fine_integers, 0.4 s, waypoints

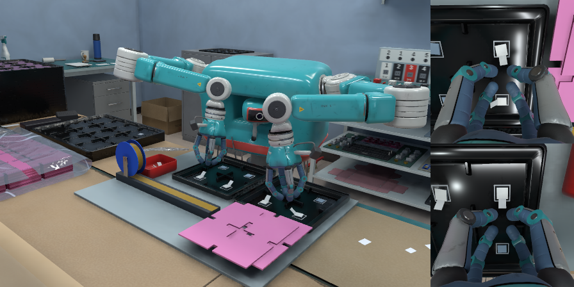R 354 -32 808, 20 -4 -98, -80 -58 -15, 21, tips 0 -18 123, 17 0 123, 0 17 123, -18 0 123. L 448 255 809, 3 21 -98, 82 56 15, 22, tips 0 18 123, 17 0 123, 0 -18 123, -17 0 123. Base. Camera 1293 535 1219, -82 -48 -31, -51 86 2
35437,-3168,80776,-27215,14087,-3062,2149,0,-1751,12302,1717,0,12314,0,1737,12319,-1763,0,12277,44827,25471,80855,-14137,-27062,-3156,2197,0,1782,12315,1747,0,12286,0,-1755,12292,-1707,0,12300,0,0,0

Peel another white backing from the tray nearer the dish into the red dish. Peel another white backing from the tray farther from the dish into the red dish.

36485,-3380,79123,-27228,14065,-3042,2076,0,-1748,12306,1750,0,12327,0,1715,12246,-1774,0,12273,45129,26420,79255,-12698,-27728,-3059,2080,0,1699,12242,1778,0,12299,0,-1731,12294,-1740,0,12313,-42,8,-10
